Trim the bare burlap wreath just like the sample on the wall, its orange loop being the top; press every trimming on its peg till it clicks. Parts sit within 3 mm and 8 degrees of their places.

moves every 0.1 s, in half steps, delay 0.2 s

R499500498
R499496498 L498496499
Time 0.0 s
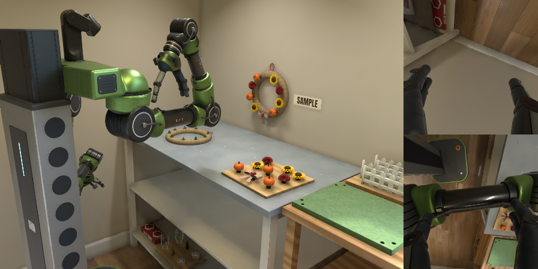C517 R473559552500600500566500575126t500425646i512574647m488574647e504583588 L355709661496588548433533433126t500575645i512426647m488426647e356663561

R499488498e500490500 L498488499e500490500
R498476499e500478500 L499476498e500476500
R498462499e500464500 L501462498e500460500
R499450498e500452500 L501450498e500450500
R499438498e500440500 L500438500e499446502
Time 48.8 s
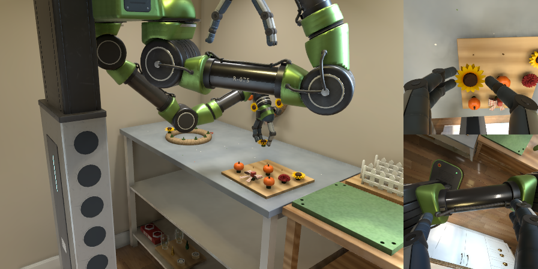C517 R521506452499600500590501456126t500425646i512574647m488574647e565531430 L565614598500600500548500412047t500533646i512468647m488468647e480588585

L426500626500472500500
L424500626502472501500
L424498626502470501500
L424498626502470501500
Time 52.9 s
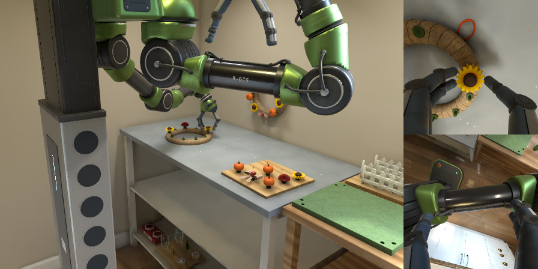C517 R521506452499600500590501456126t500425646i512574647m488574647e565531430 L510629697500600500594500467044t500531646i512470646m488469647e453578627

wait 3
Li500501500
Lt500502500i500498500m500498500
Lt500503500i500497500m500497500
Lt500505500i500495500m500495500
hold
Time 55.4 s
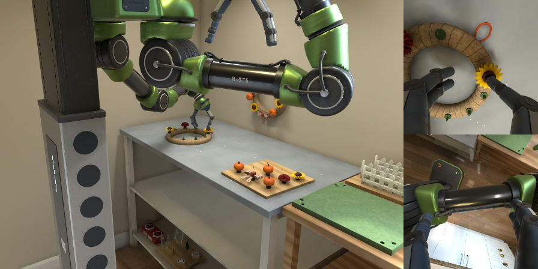C517 R521507451499600501590501456126t500425646i512574647m488574647e565531431 L502627700502600500594498466054t500535644i512465646m488464647e448579629

Lt500502503
L494528498t500498502i500503500m500504500
L495502496t500495500i500505499m500505499
L498474491t500485498i500512498m500513498
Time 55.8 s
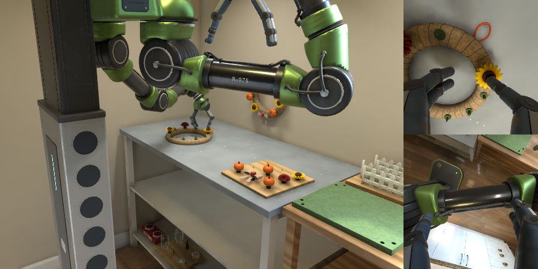C517 R521507451499600501590501456126t500425646i512574647m488574647e566531431 L502627700503600499594497466054t500535644i512465646m488464647e448579629

L504452474t500476494i500518496m500518496
L513432450t500480495i500514497m500514497
L522434415t500510503i500492502m500492502
L530450386t500518505m500487503
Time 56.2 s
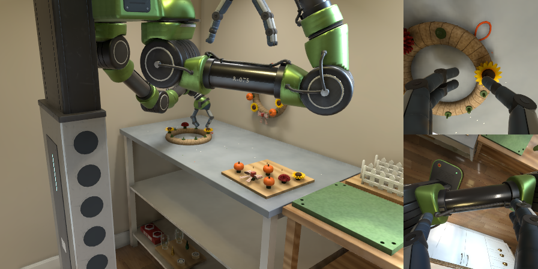C517 R522507453499600500590501456126t500425646i512574647m488574647e565531431 L502625699501600499594499467030t500523643i512476645m488476645e448580628

L537472369
L542488362i500495501
L543498358
L541500356
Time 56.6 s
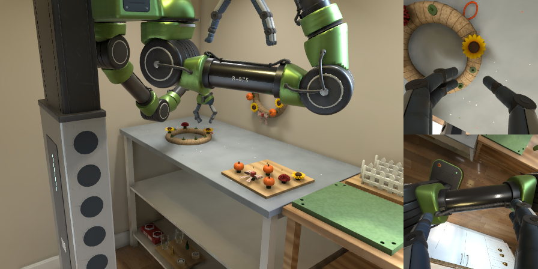C517 R521506452499600500590501456126t500425646i512574647m488574647e565531430 L506616684500600500594500467044t500531645i512470646m488470647e449589619

L541498356
L540498355
L541500356
L541500356
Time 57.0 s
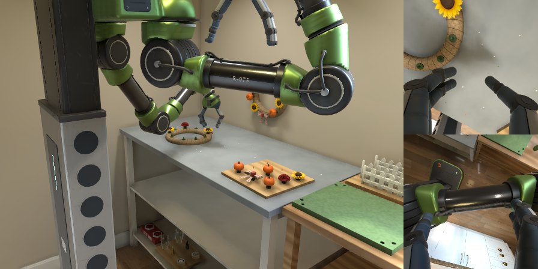C517 R521506452499600500590501456126t500425646i512574647m488574647e565531430 L513616664500600500594500467048t500533645i512468647m488469647e450598605

L541500356
L541500358
L541500358
L541500358
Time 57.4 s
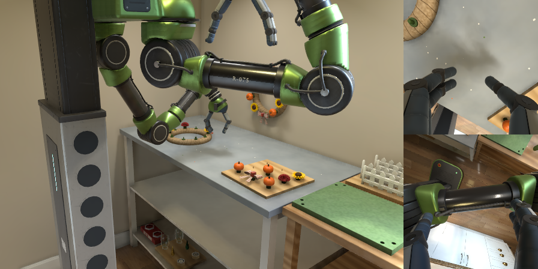C517 R521506452499600500590501456126t500425646i512574647m488574647e565531430 L520616637500600500594500467048t500533645i512468647m488469647e450604592

L541498358
L541500356
L541500356
L541504358
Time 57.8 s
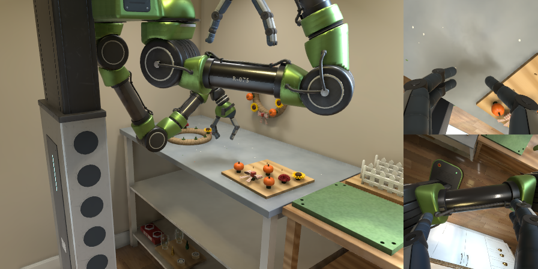C517 R521506452499600500590501456126t500425646i512574647m488574647e565531431 L527616614499600500594501467048t500533645i512468647m488469647e450608581

L540506360
L539512365
L530522386
L522530415
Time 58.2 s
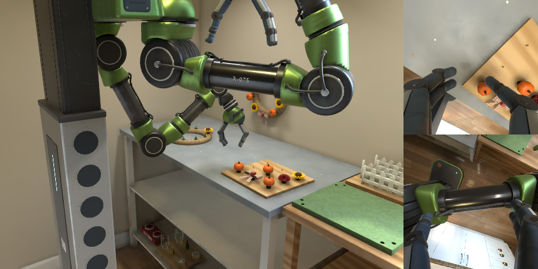C517 R521506452499600500590501456126t500425646i512574647m488574647e565531431 L534616591499600500594501467048t500533645i512468647m488468647e451609573

L511524451
L505514476
L500504494
hold
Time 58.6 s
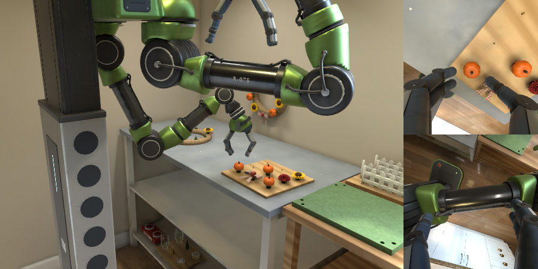C517 R521506452499600500590501456126t500425646i512574647m488574647e565531431 L539620574499600500594501467048t500533645i512468647m488468647e450610567

hold
L498526501
L498554501501500498500
L496568501
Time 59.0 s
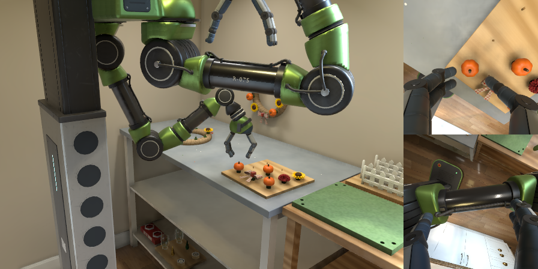C517 R521506452499600500590501456126t500425646i512574647m488574647e565531431 L539621574500600500594500467048t500533645i512468647m488468647e450610567

L496558499
L496536499
hold
hold
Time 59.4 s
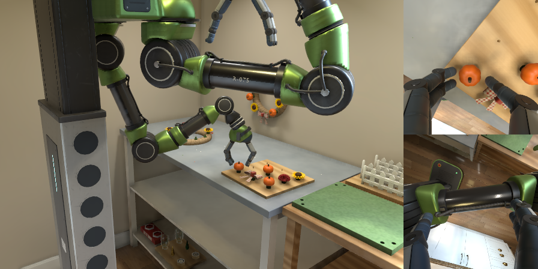C517 R521506452499600500590501456126t500425646i512574647m488574647e565531431 L539631574500600500594500467048t500533645i512468647m488468647e446612566

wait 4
L498498501
hold
hold
L497498503t500495500i500505500m500505500
hold
L497500503t500495500i500505500m500505500
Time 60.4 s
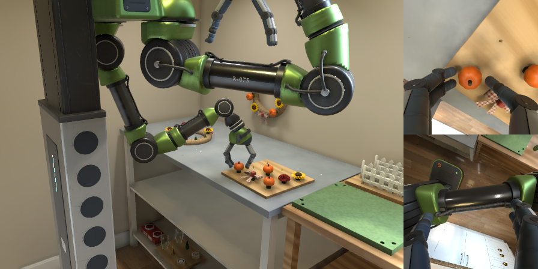C517 R521506452499600500590501456126t500425646i512574647m488574647e565531431 L539632574500600500594500467048t500533645i512468647m488468647e444612566

L497494503t500495500i500505500m500505500
L496468505t500495500i500505500m500505500
L493438510t500499500i500505500m500505500
L484418524500498500500t500498499i500502499m500501499
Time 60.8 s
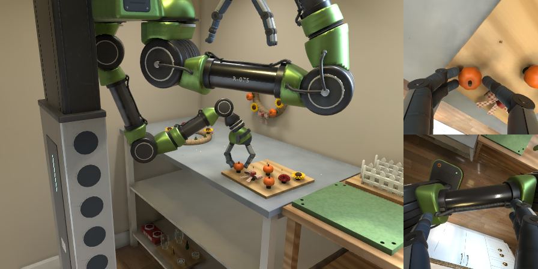C517 R521506452499600500590501456126t500425646i512574647m488574647e565531431 L539632574500600500594500467037t500528645i512473647m488474647e444612566

L475416542t500494498i500504499m500503499
L461428568500496500500t500493498i500503499
L451444587500494500500i500504499m500504499
L438464607500492500500
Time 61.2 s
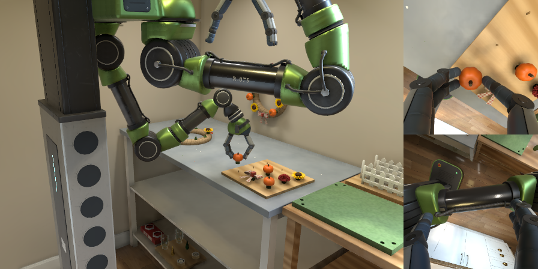C517 R521506452499600500590501456126t500425646i512574647m488574647e565531431 L538623576500600500594500467035t500528646i512475647m488475647e448611567

L430480621499492502500
L425492630499492502500
L425496632499492502500
L424498634500492500500
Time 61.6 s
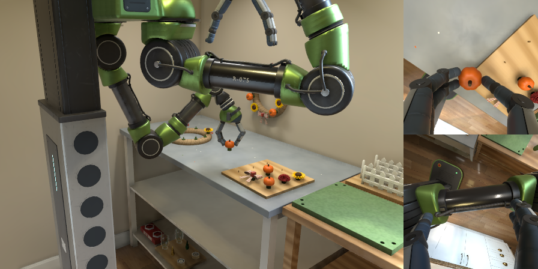C517 R521506452499600500590501456126t500425646i512574647m488574647e565531431 L529614593501600500596499471034t500526645i512475647m488475647e447610573

L424500634502490501500
L424500634502490501500
L424500634502490501500
L424498634502492501500
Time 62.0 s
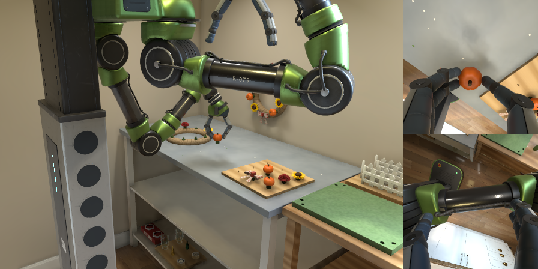C517 R521506452499600500590501456126t500425646i512574647m488574647e565531431 L517614615501600499597499475034t500526645i512475647m488475647e444610580

L426498634500492500500
L424498634500492500500
L424500634500490500500
L424500634502492501500
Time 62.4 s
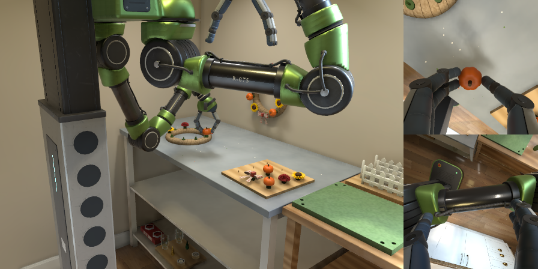C517 R521506452499600500590501456126t500425646i512574647m488574647e565531431 L506614636501600500598499480034t500526645i512475647m488475647e441609588

L424498634502492501500
L424498634502492501500
L424498634502492501500
L424498634502492501500
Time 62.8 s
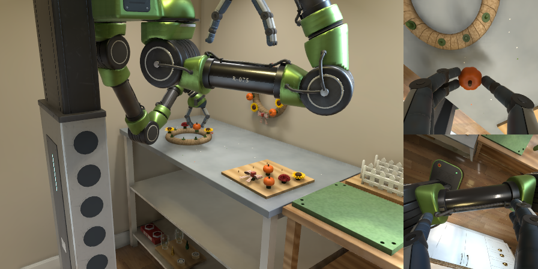C517 R521506452499600500590501456126t500425646i512574647m488574647e565531430 L494614658501600499599499485034t500526645i512475647m488475647e439605599

L424498634502494501500
L424498634502494501500
L425500632502494501500
L425500632
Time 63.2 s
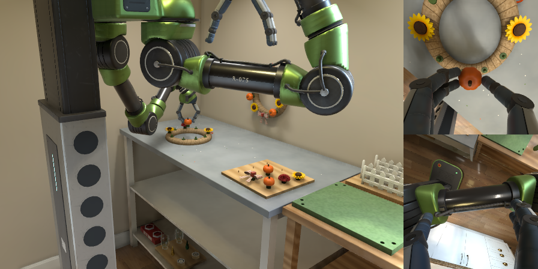C517 R521506452499600500590501456126t500425646i512574647m488574647e565531430 L482614680500600499599500489034t500526645i512475647m488475647e437599612

L428500627502494501500
L437500611
L449502587
L467502553
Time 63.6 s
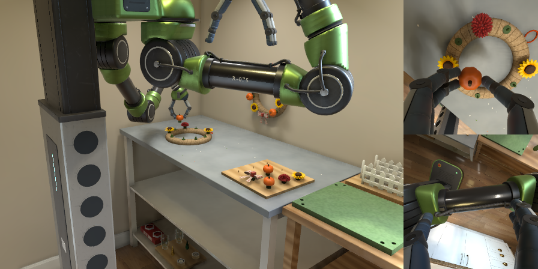C517 R521506452499600500590501456126t500425646i512574647m488574647e565531430 L471614702500600499600500492034t500526645i512475647m488475647e433588625

hold
hold
L498498499
hold
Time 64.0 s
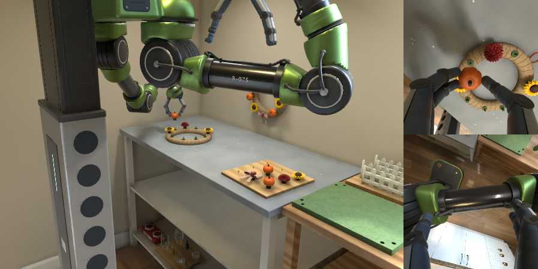C517 R521506452499600500590501456126t500425646i512574647m488574647e565531430 L464614714500600500600500493034t500526645i512475647m488475647e431581633

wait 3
L501500498
hold
hold
L499528498
L498554499
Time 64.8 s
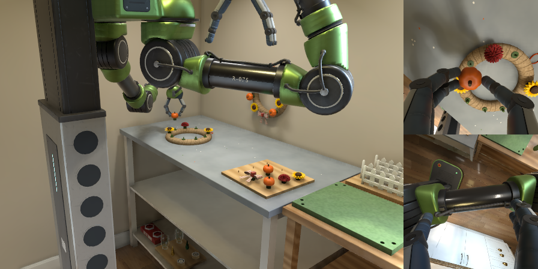C517 R521506452499600500590501456126t500425646i512574647m488574647e565531430 L464615714500600500600500493034t500526645i512475647m488475647e431581633

L498568499498498499500
L500558500
L500540500
L499526498
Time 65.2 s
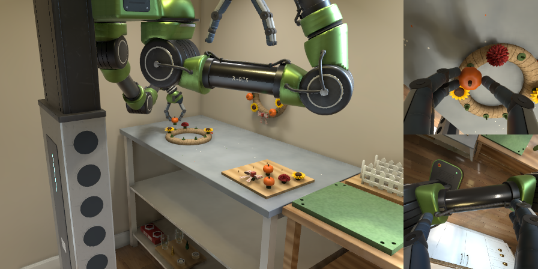C517 R521506452499600500590501456126t500425646i512574647m488574647e565531430 L464622714500600499600500494034t500526645i512475647m488475647e430582632

L499514498
L499506498
hold
hold
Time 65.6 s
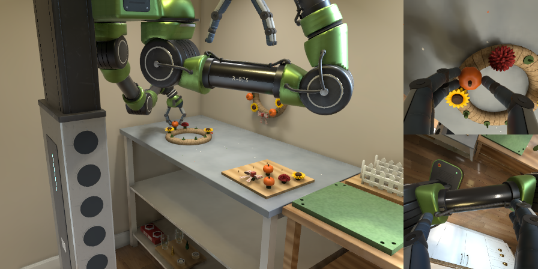C517 R521506452499600500590501456126t500425646i512574647m488574647e565531430 L464627714500600499600500494034t500526645i512475647m488475647e430583631

hold
L498504499t500487497i500511497m500511497
L498508499t500476491i500520493m500519494
L499512498t500467484i500527489m500527489
L499516498i500527489
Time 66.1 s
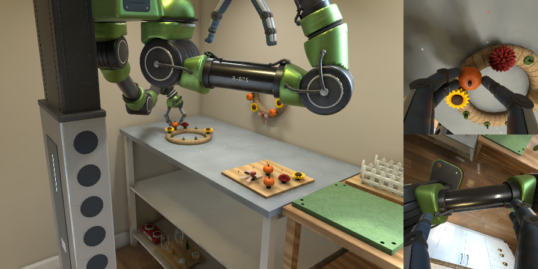C517 R521506452499600500590501456126t500425646i512574647m488574647e565531430 L465628714500600499600500494033t500525645i512475647m488476646e430583631

L499526498i500527489m500527489
L498536499
L498538499i500528489
Lt500468485i500527490m500526490
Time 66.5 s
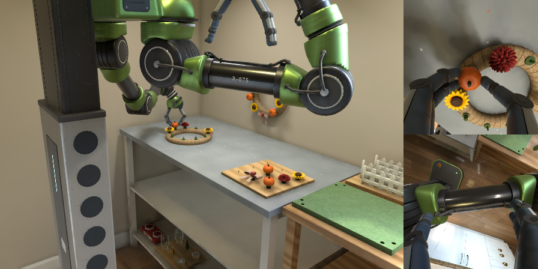C517 R521506452499600500590501456126t500425646i512574647m488574647e565531430 L465628714500600500600500494031t500524644i512476646m488476646e430583631

hold
hold
hold
hold
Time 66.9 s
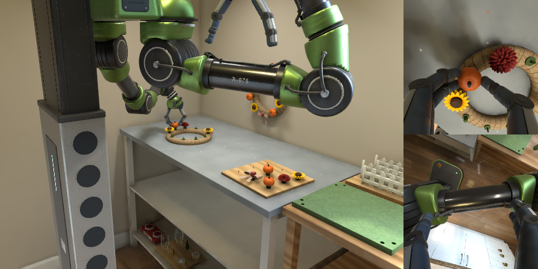C517 R521507451499600501590501456126t500425646i512574647m488574647e566531431 L465629714500600501600500494031t500524644i512476646m488476646e430583631

Lt500483494i500514496m500514496
Lt500500501i500501500m500501500
Lt500502500i500499500m500499500
Lt500503500i500498500m500498500
L498520499t500502499i500497500m500497500
Lt500505501i500494501m500494501
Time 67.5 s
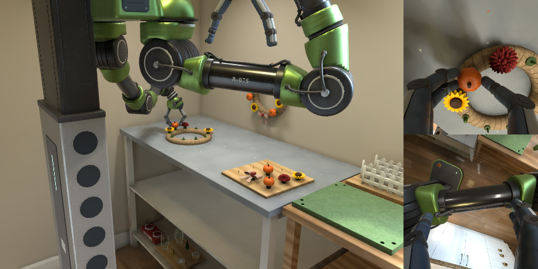C517 R521507451499600501590501456126t500425646i512574647m488574647e566531431 L465630714500600500600500494035t500526644i512474646m488474646e430583631

Lt500506501m500494501
Lt500505502i500496501
hold
Lt500502501
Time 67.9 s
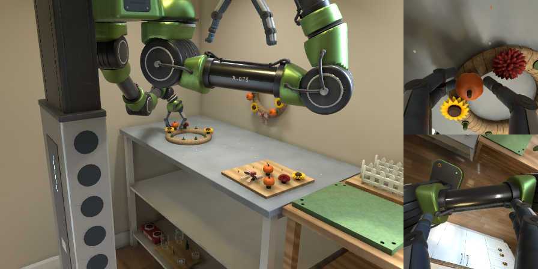C517 R521506453499600500590501456126t500425646i512574647m488574647e565531430 L465633714500600499600500494042t500529644i512470646m488471646e430584631

L500484500i500499500m500499500
L498454499
L505428489
L514416473500502500500
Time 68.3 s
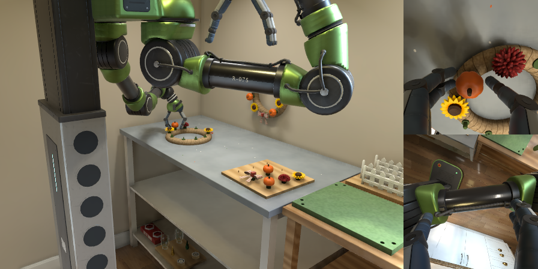C517 R521506452499600500590501456126t500425646i512574647m488574647e565531430 L465633714500600499600500494049t500534646i512468647m488468646e430584630

L532424449
L552440426500504500500
L566460405500504500500
L577476390500506500500
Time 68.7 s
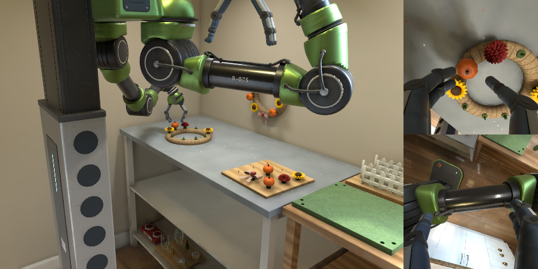C517 R521506452499600500590501456126t500425646i512574647m488574647e565531430 L467621711500600500600500494049t500534646i512467647m488467646e431585629

L582488381
L585496377498506499500
L585498377498506499500
L585500377498506499500
